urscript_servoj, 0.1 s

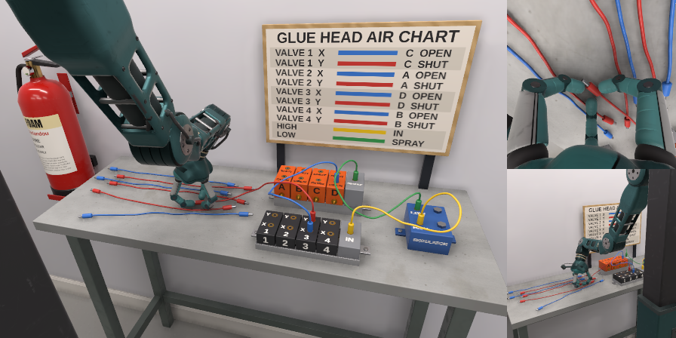R joints -9 24 59 34 -101 60, 467 122 3, 5 0 -100, 63 -78 3, 25, tips 0 -21 137, 18 10 137, -18 10 137. Torso joints 816. Base. Camera -189 -326 534, 80 35 -48, 37 -93 -5
servoj([-0.1579, 0.4177, 1.0274, 0.5964, -1.7558, 1.0493])
rq_move(212)
set_thumb([0.000, -0.021, 0.137])
set_index([0.018, 0.010, 0.137])
set_middle([-0.018, 0.010, 0.137])
set_torso([0.816])
set_base([0.000, 0.000, 0.0000])

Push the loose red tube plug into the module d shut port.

servoj([-0.1572, 0.4199, 1.0078, 0.5949, -1.7401, 1.0368])
rq_move(219)
set_thumb([0.000, -0.020, 0.136])
set_index([0.014, 0.008, 0.135])
set_middle([-0.014, 0.008, 0.135])
set_base([0.000, 0.000, 0.0004])
